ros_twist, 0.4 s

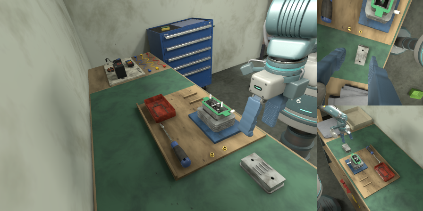R 510 70 1003, -3 -1 -100, -99 11 3, 62. Base. Camera 862 238 1317, -29 -77 -57, -87 46 -16

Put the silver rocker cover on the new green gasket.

twist: {linear: {x: 0.007, y: 0.082, z: -0.188}, angular: {x: 0.01, y: -0.04, z: 0.02}}
gripper: {position: 0.062}
cmd_vel: {linear: {x: 0.000, y: 0.000}, angular: {z: 0.000}}
